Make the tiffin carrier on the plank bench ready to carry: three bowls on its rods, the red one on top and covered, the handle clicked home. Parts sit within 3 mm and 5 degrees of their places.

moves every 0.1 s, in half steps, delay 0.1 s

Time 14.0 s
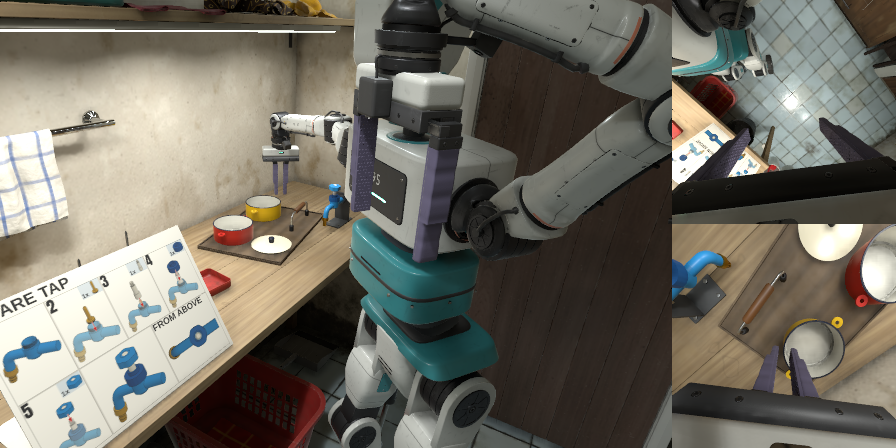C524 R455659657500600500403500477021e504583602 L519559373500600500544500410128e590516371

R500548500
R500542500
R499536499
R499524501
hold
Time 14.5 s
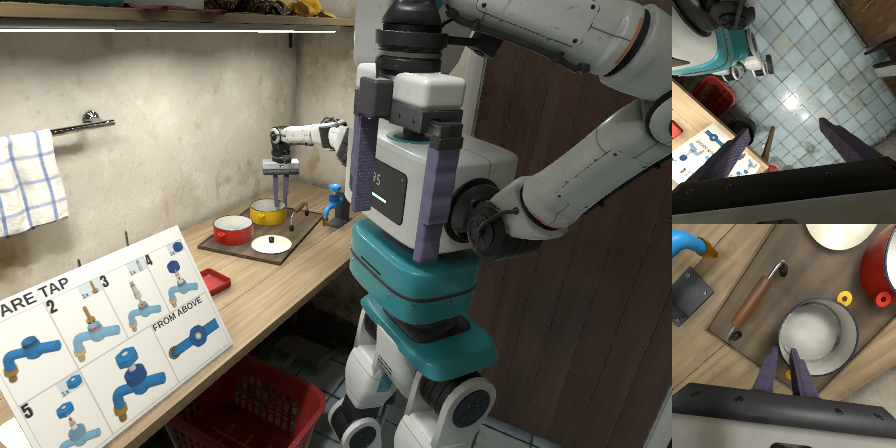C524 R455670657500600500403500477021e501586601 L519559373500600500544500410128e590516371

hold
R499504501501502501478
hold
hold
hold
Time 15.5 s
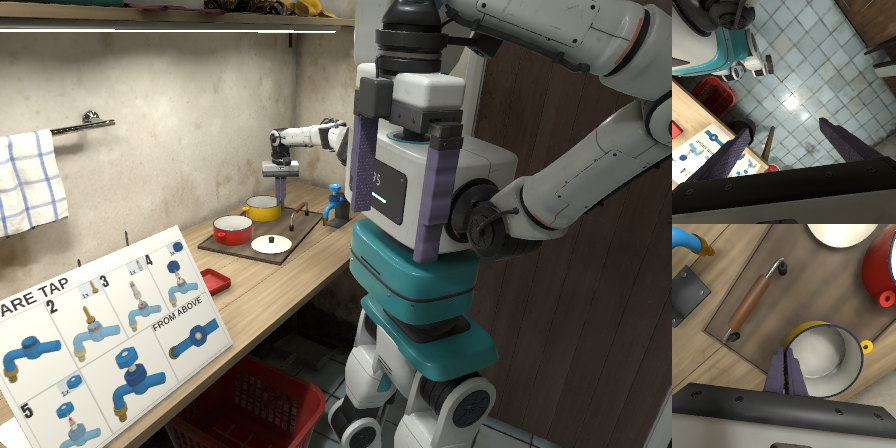C524 R455671657500600500403500477003e501586601 L519559373500600500544500410128e590516371

hold
R501476501
R501446501e520484507
R499416499e520476507
R497398495e522468506
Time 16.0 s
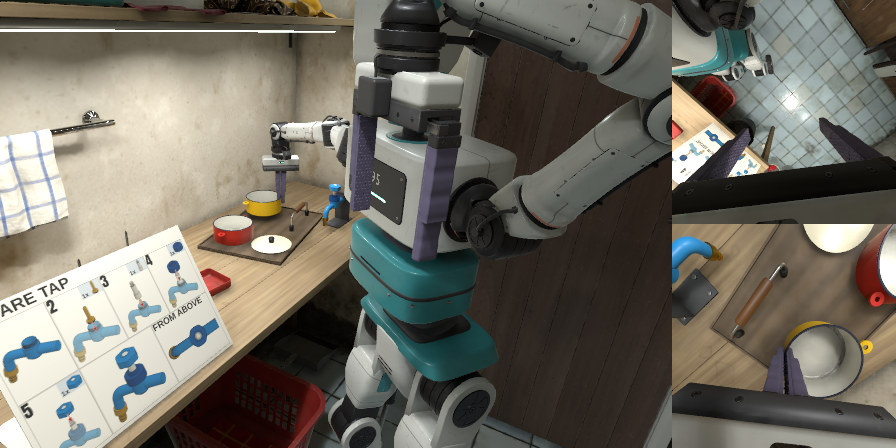C524 R455660657500600500403500477003e505583602 L519559373500600500544500410128e590516371

R493394481e527466505
R485402460e530470505
R473422431500502500500e531484504
R462444402
R455462388
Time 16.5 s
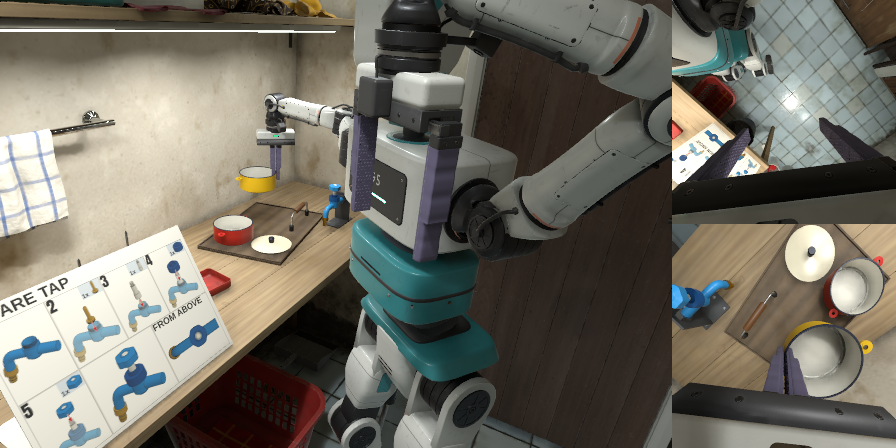C524 R449637643500600502402500478003e513576603 L519559373500600500544500410128e590516371

R456472384
R455474382496502502500
R453474381e480504498
R453474381e467508498
R453472381497500500500
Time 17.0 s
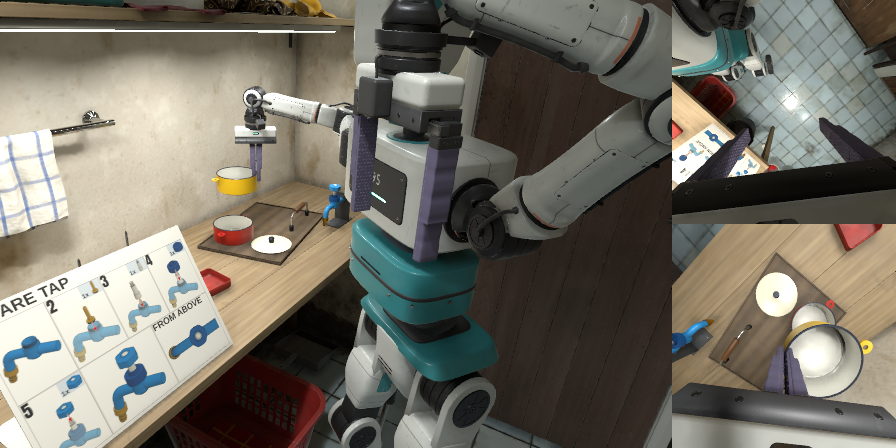C524 R437629611500600501402500479003e510576603 L519559373500600500544500410128e590516371

R455472382497502500500
R455474382
R453474384
R455474385
R455474385499502501500
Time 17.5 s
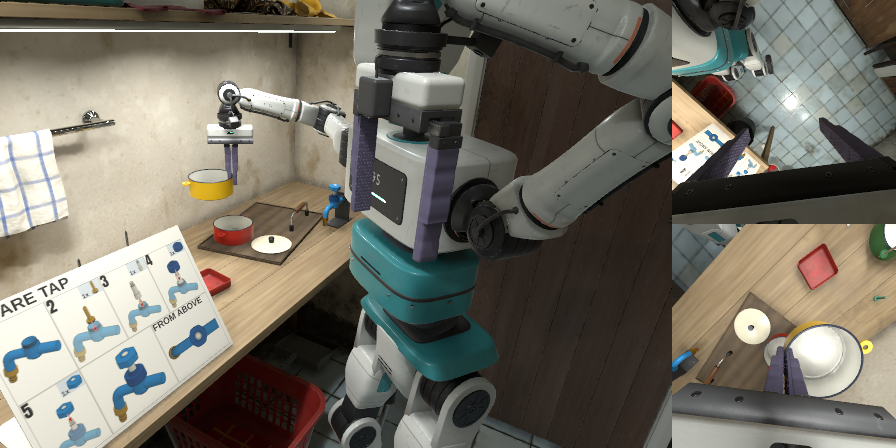C524 R424622579500600501402500480003e494574600 L519559373500600500544500410128e590516371

R455474385
R455474385
R453474384
R455474385499502501500
R456476386e423486439
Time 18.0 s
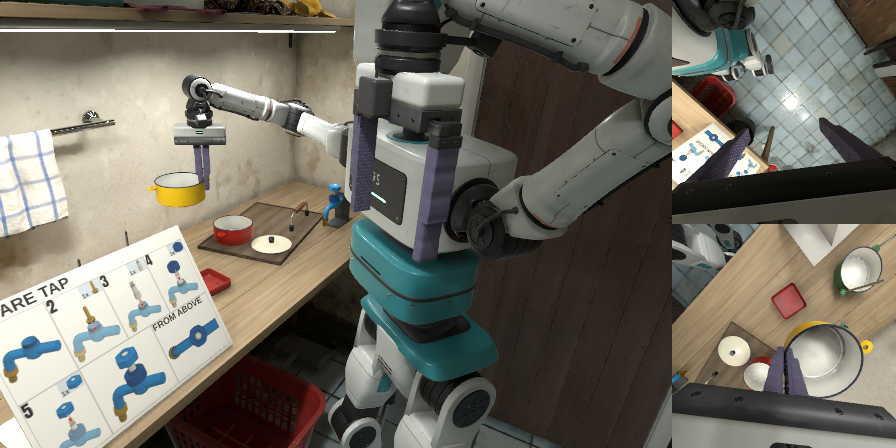C524 R412615548500600501402500482003e470573587 L519559373500600500544500410128e590516371

R460486395e434482439
R463496409e444488442
R475512441
R487524470
R495520490
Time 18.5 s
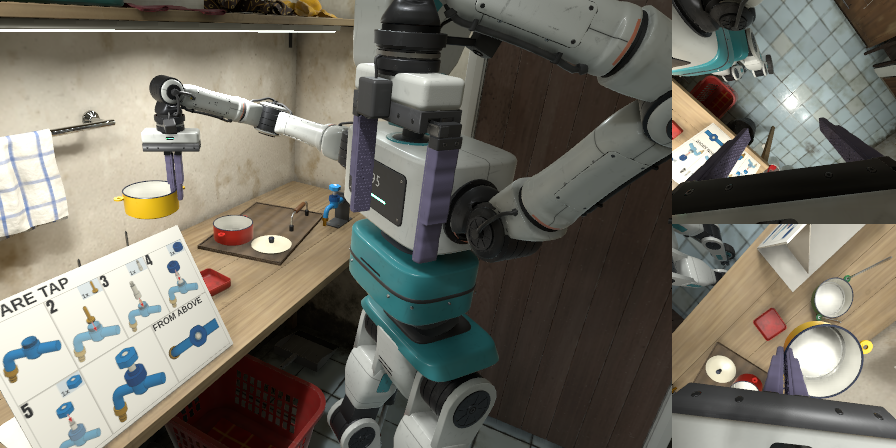C524 R404617527500600501402500482003e457571575 L518559373500600500544500410128e590516371

hold
hold
hold
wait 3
R488498481499490501500
R475498462499476501500
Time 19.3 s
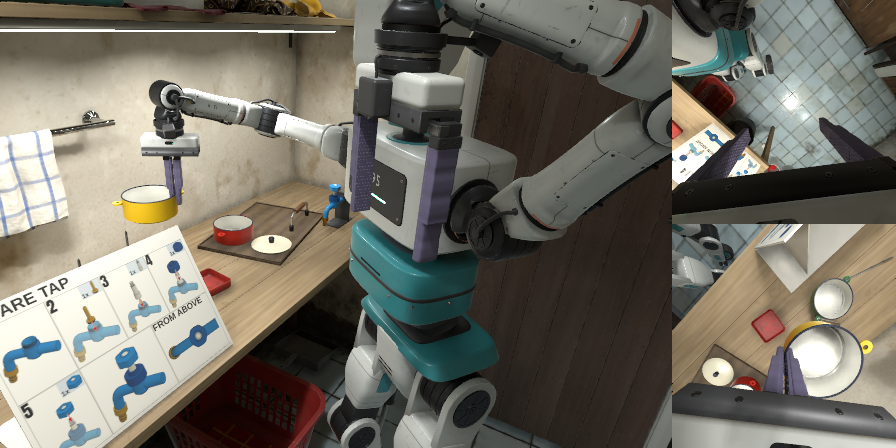C524 R403617527500600500402500481003e456571574 L519559373500600500544500410128e590516371

R464500447501464501500
R455500439501458501500
R454498435500456503500
R454498435500456503500
R454504438500460503500
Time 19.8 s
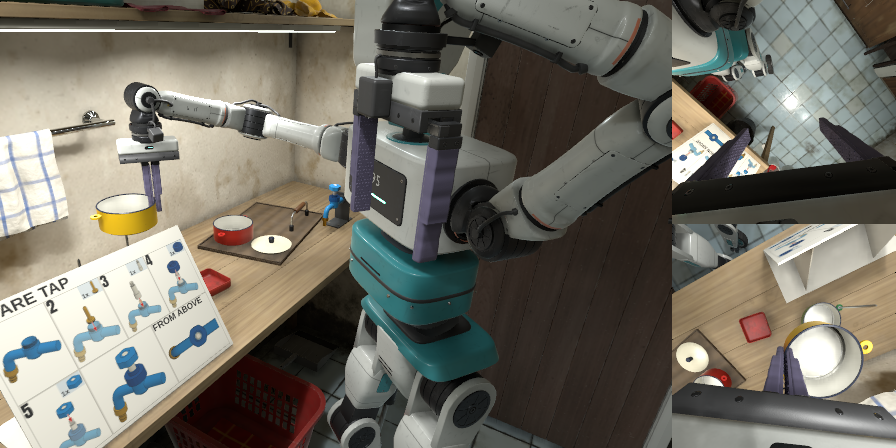C524 R392618511500600500415500447003e446570556 L519559373500600500544500410128e590516371

R458512442500466503500
R471530461500474503500
R485546481500482503500
R495552493
R500548497
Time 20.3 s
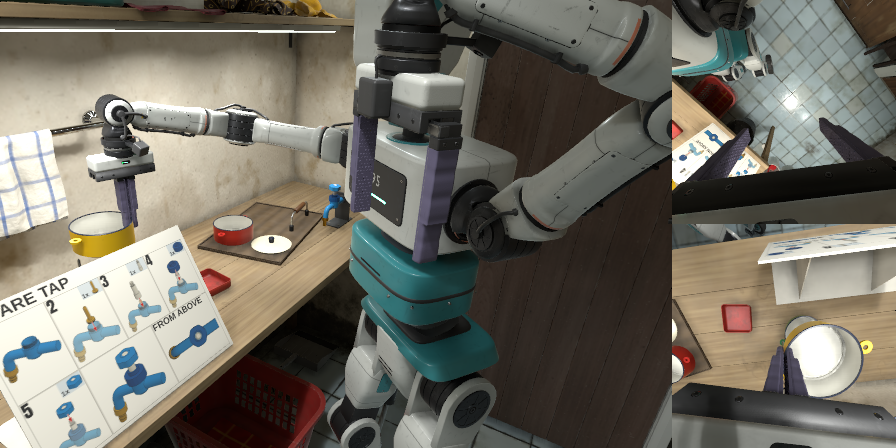C524 R385626500499600501432500427003e442573546 L519559373500600500544500410128e590516371

R500536500
R500524500
R500518500
R500516500
R500508500
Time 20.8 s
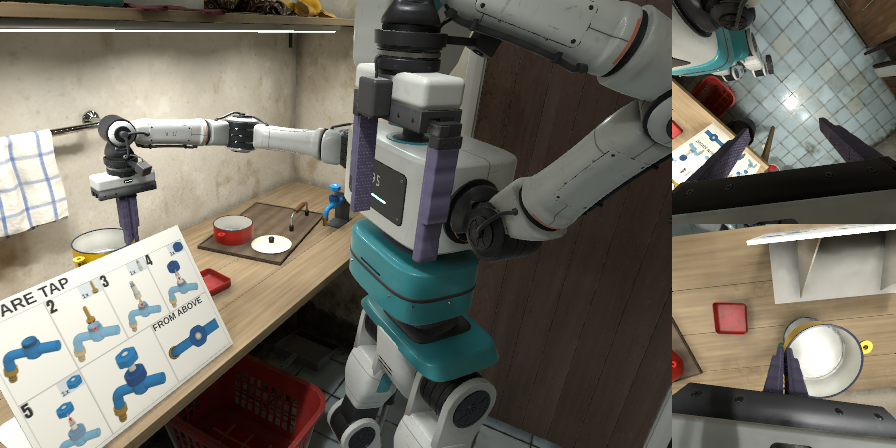C524 R385634500499600501431500427003e442576547 L519559373500600500544500410128e590516371

hold
hold
hold
R500520500
R500542500
R499558501
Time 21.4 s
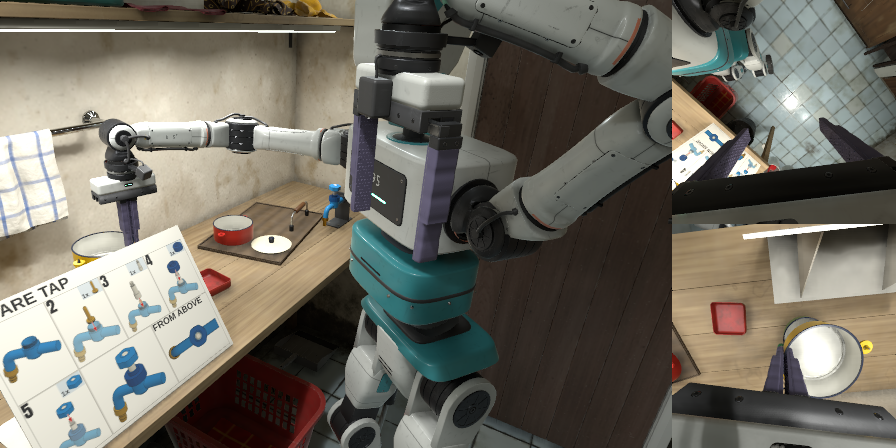C524 R385638500499600501431500427003e443578547 L519559373500600500544500410128e590516371

R499562501497500500500
R500562500
R500556500
R500542500
R500530500
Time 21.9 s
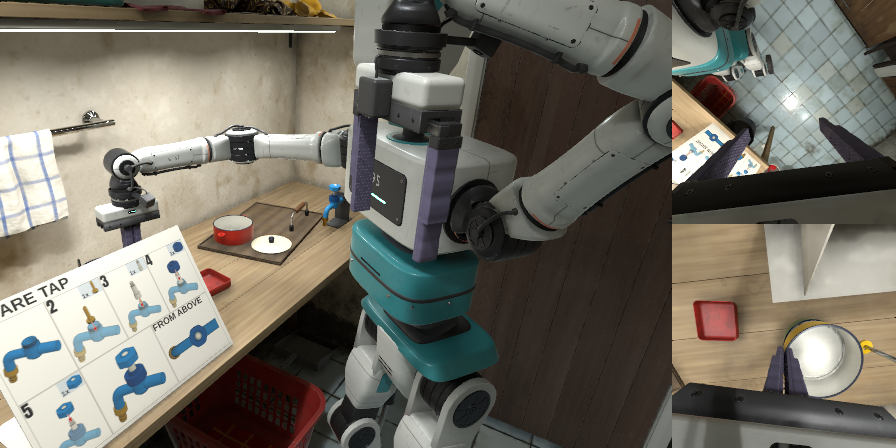C524 R384655500500600500431499427003e443584547 L519559373500600500544500410128e590516371

R501522499
R500516500
R500508500
R500502500500500500517
hold
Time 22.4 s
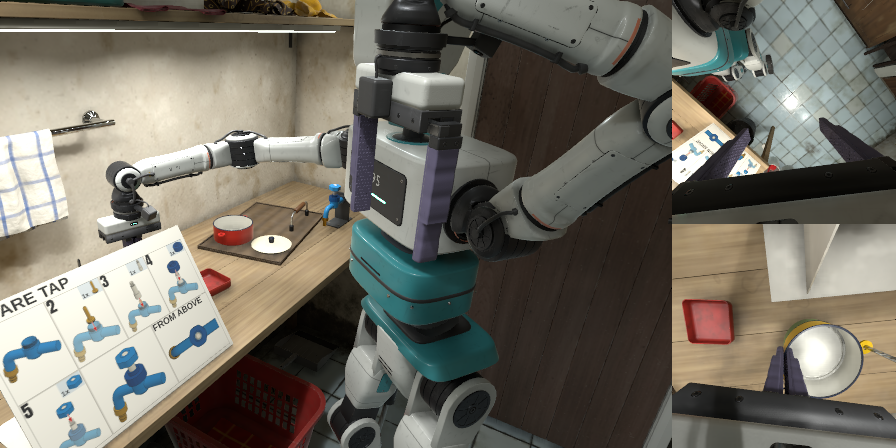C524 R385659500499600500431499427003e443586547 L519559373500600500544500410128e590516371

hold
hold
hold
hold
R500476500
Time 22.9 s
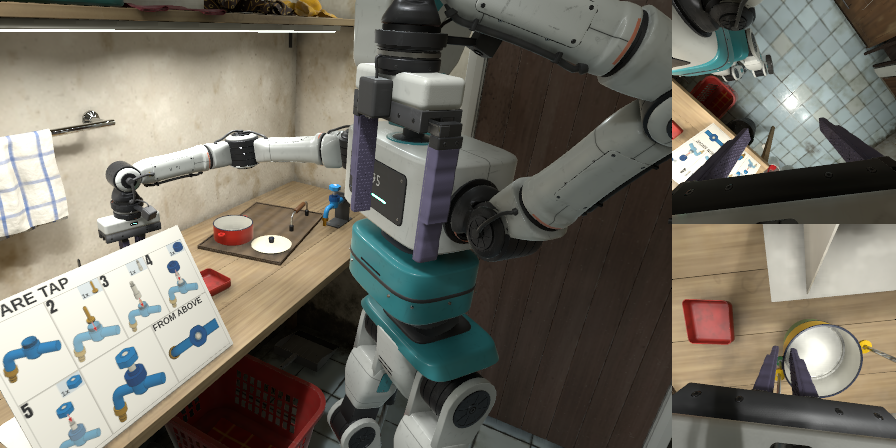C524 R384659500499600500431499427020e443586547 L519559373500600500544500410128e590516371

R500448500
R500422500
R500406500
R500398500
R504398504
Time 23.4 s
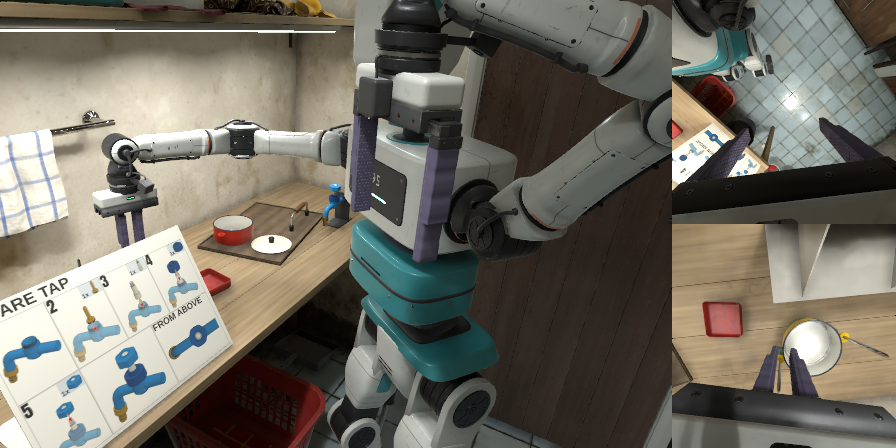C524 R384638500499600500431499427020e443578548 L519559373500600500544500410128e590516371

R514410526500506500500
R529432555499514499500
R542468583497520497500
R550500598496522496500e550504600
R554518604496524496500e560506601
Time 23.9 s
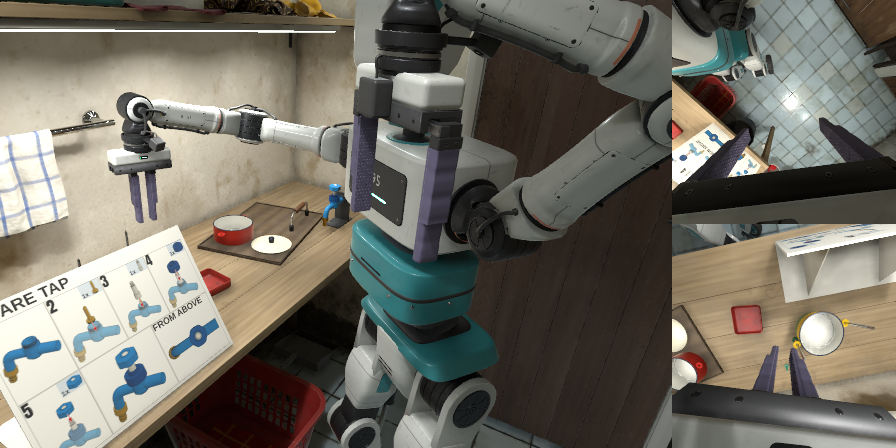C524 R392623513499600498424498436020e447573559 L519559373500600500544500410128e590516371

R556524603497524497500
R554528602497524497500
R554526602496524496500
R553526603496524496500
R554526602496526496500
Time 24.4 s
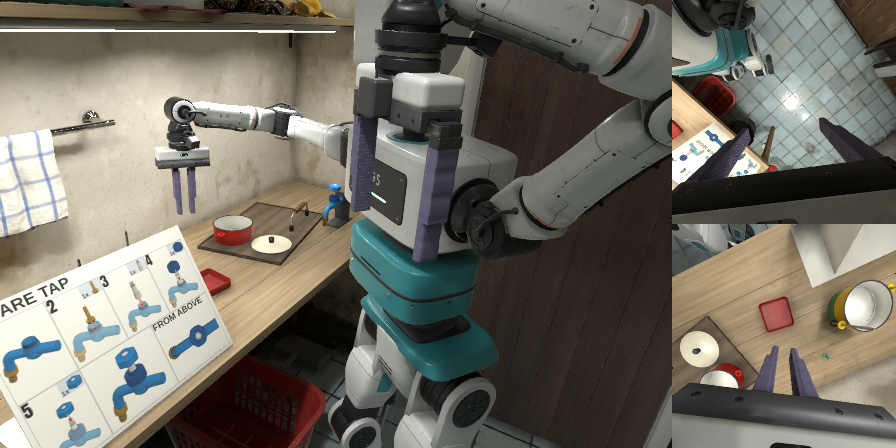C524 R408631545500600494410497457020e471575588 L519559373500600500544500410128e590516371

R554526602497526497500
R551524602497524497500
R553524603496524496500
R553526603496524496500e583494530
R553526603497524497500e576496522
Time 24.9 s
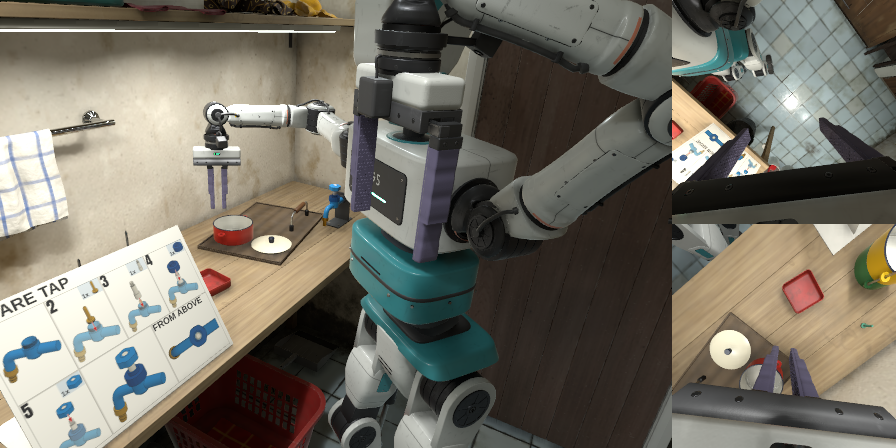C524 R423638573500599489402498480020e495573600 L519559373500600500544500410128e590516371

R553524600497524497500e570498517
R553526600497522497500
R548532596499520499500
R538546574499516499500
R526556549499512499500
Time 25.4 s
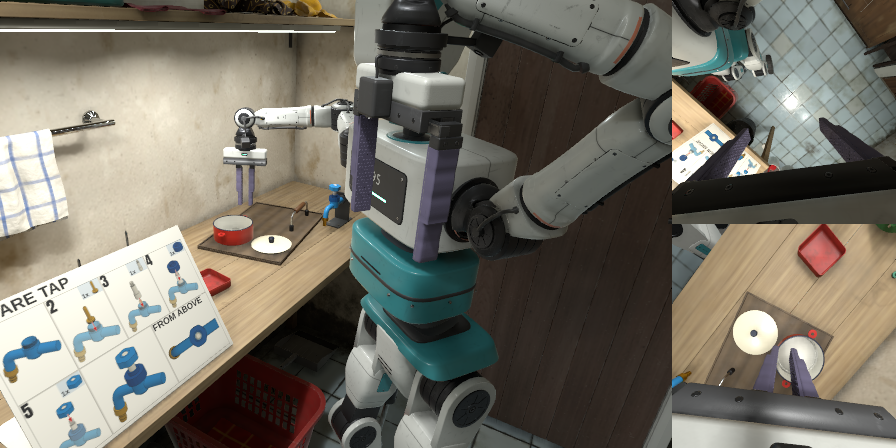C524 R435645597500599487400499499020e509572603 L519559373500600500544500410128e590516371

R511554526500508500500
R505544510500504500500e497506500
R501524501e497508500
hold
hold
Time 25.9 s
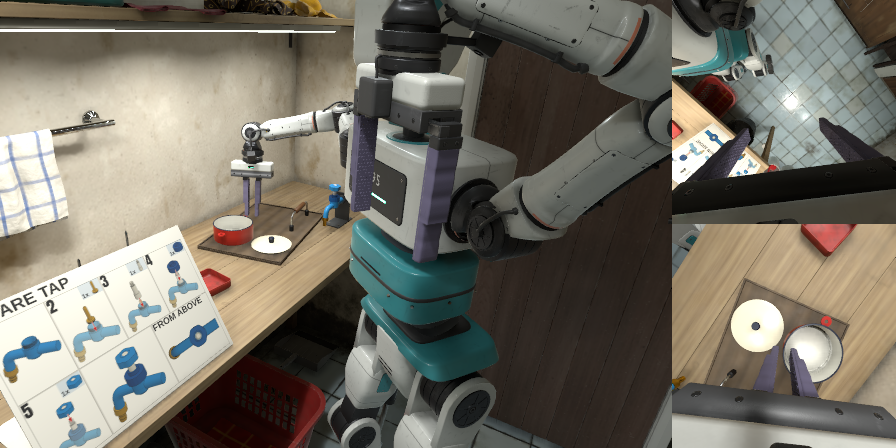C524 R438656602499599486400500504020e511573603 L519559373500600500544500410128e590516371

hold
hold
R500520500
R500542500
R500550500
R500548500
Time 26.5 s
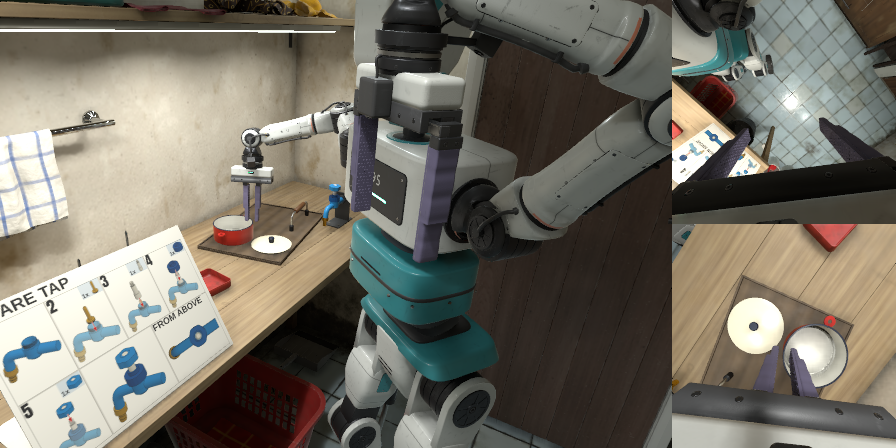C524 R438663602500599486400500503020e509574603 L519559373500600500544500410128e590516371

R500544500
R500536500
R500522500
hold
hold
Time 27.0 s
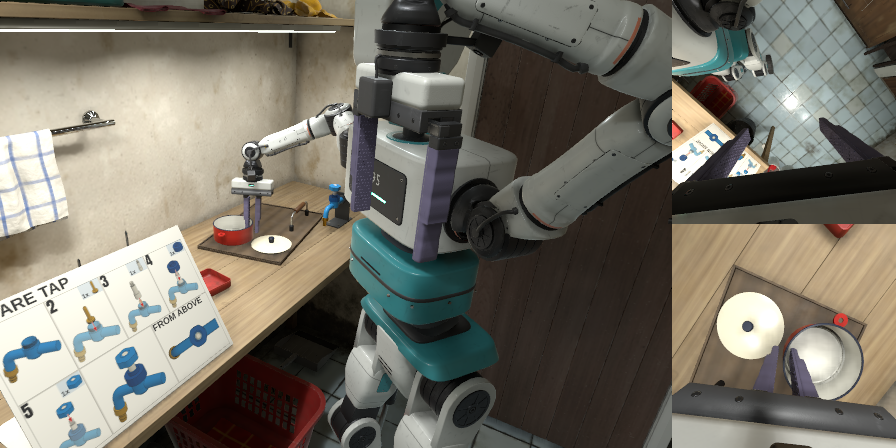C524 R438671602499599486400500504020e506574603 L519559373500600500544500410128e590516371

R500498500501500499479
hold
R500500500
hold
hold
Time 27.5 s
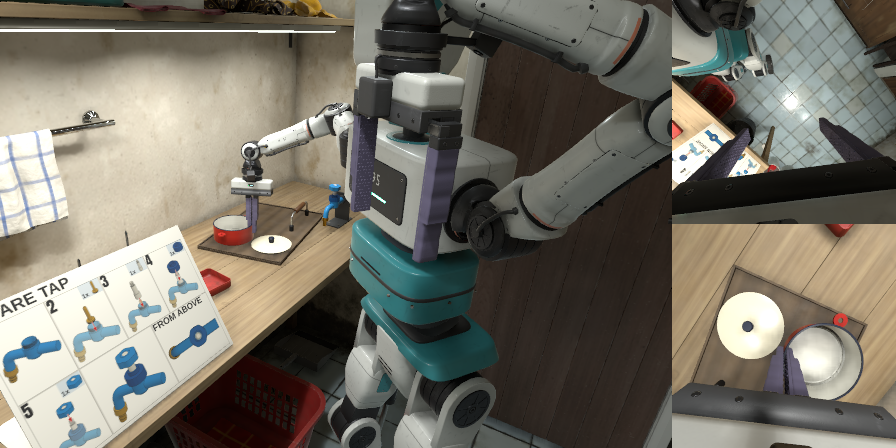C524 R438671602500599486400500503004e506574603 L519559373500600500544500410128e590516371

hold
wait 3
R500476500e514504502
R500448500
R497420500
R500404497
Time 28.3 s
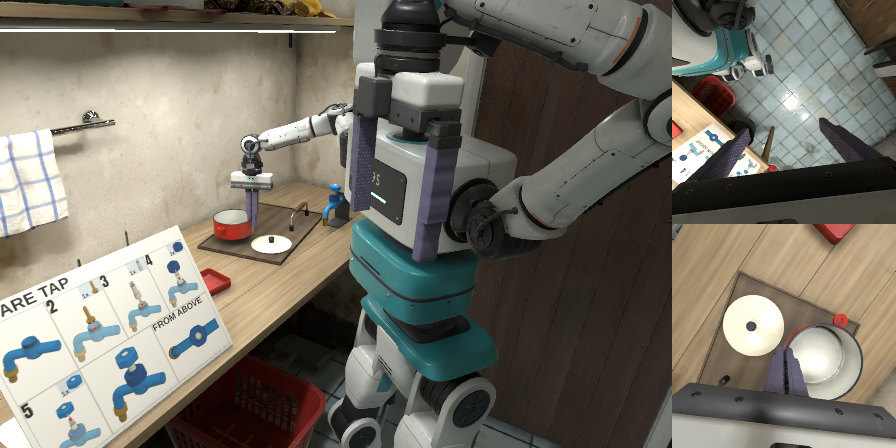C524 R438661602500599486400501504004e510573603 L519559373500600500544500410128e590516371

R495398488
R487402472e506494500
R475418443e490502499
R464434417499498501500e466504496
R456452402
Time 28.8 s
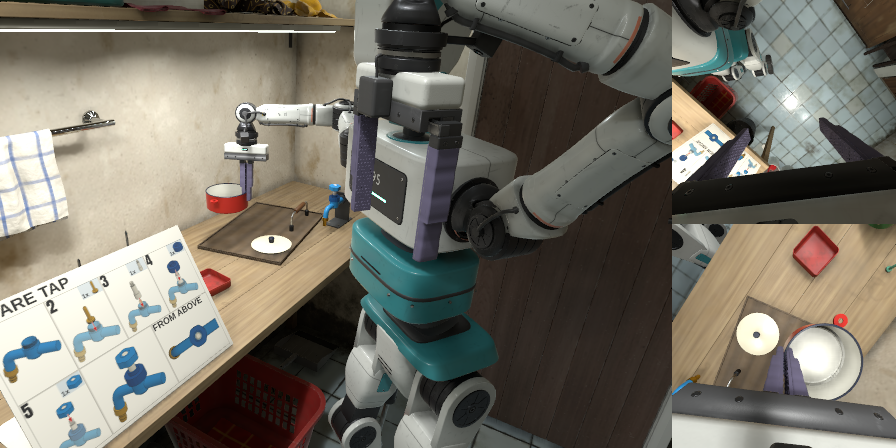C524 R433637590500599486400500503004e508572603 L519559373500600500544500410128e590516371

R456464396500498500500
R455468394
R455468394499498501500
R454468395
R454468395499498501500
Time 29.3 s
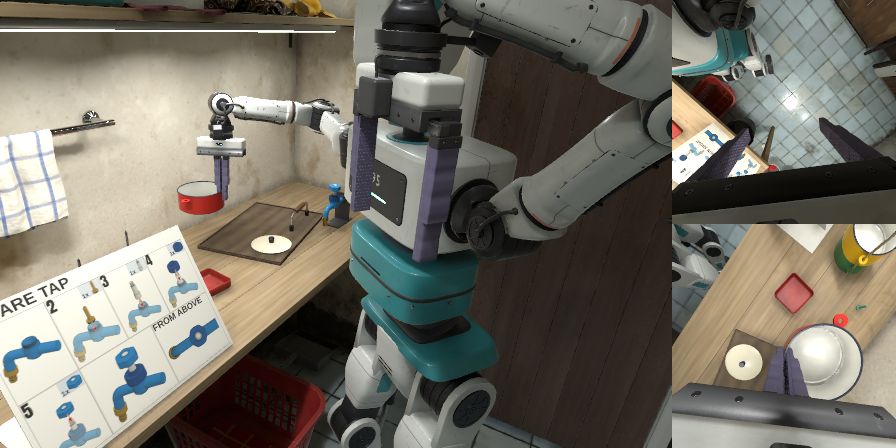C524 R421628562500599487400501502004e489573598 L519559373500600500544500410128e590516371

R453466394499498501500
R456468396499498501500
R460472406
R465474418e441494455 Le500498500
R474478439
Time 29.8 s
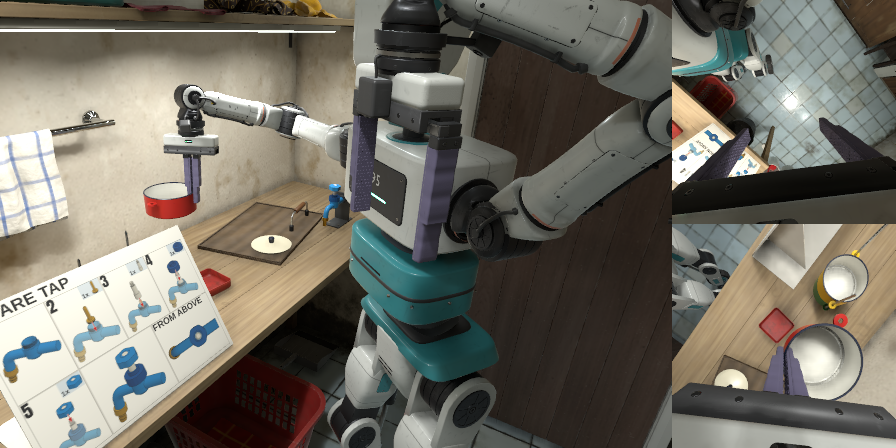C524 R409620535501599487400501501004e467574585 L519559373500600500544500410128e590516371

R482486460
R492494479
hold
hold
hold
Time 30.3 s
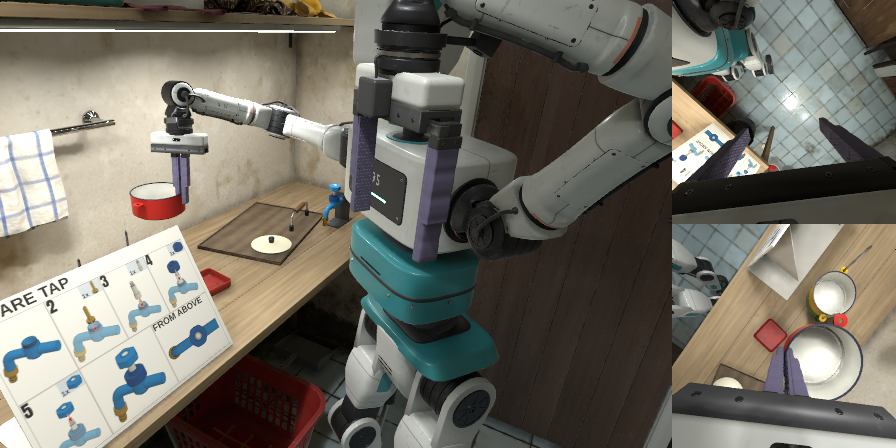C524 R407618529500599486400500501004e463574582 L519559373500600500544500410128e590516371

hold
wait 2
R490498478
R480498453
R472500432500498503500
R466500421
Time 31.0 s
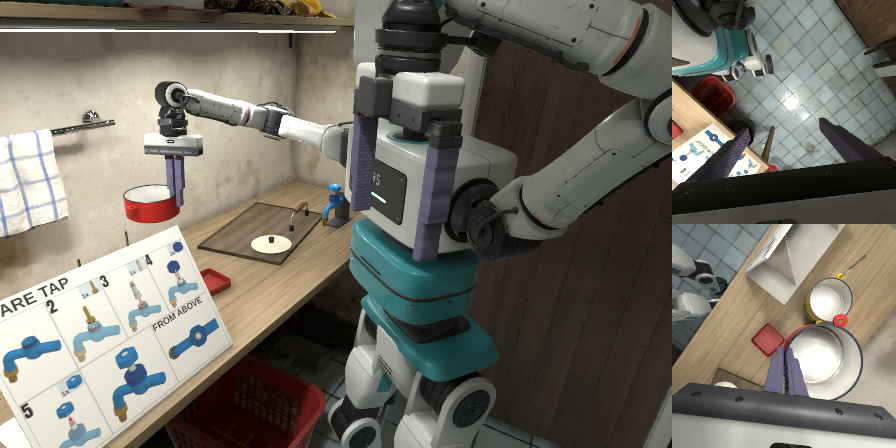C524 R403618520500599486400500500004e458574576 L519559373500600500544500410128e590516371

R465498416
R464498414
R464500414
R467500417
R470506425
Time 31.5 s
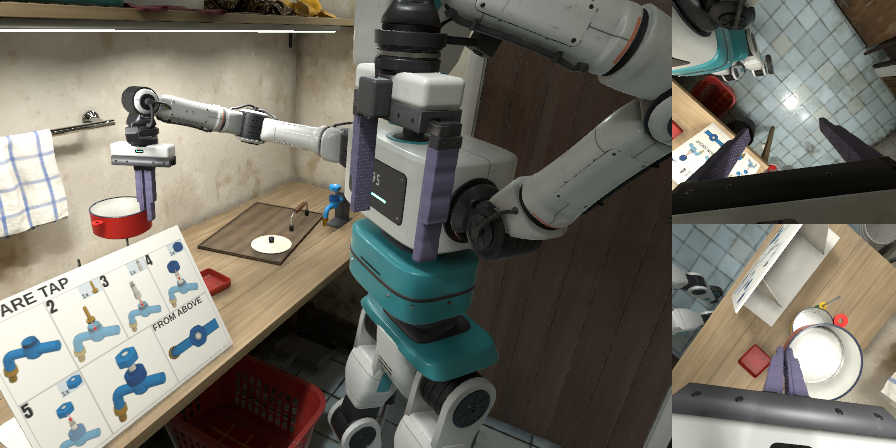C524 R394618499500599487400500500004e447573560 L519559373500600500544500410128e590516371

R472518438
R484536461
R493548483
R497550497
R499542501
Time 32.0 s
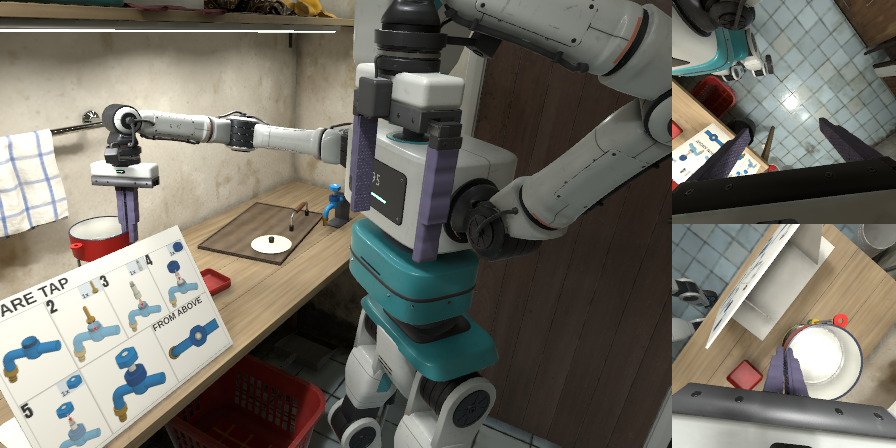C524 R389628488500599486400500500004e443577548 L519559373500600500544500410128e590516371

R500532500
R500522500
R500516500
R500514500
R500510500
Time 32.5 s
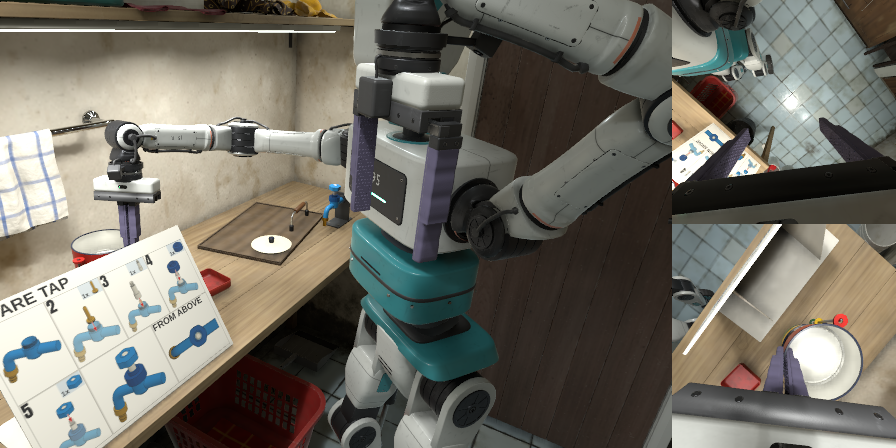C524 R389635488500599486400500500004e443579549 L519559373500600500544500410128e590516371

hold
hold
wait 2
R500518500
R500538500
R500542500
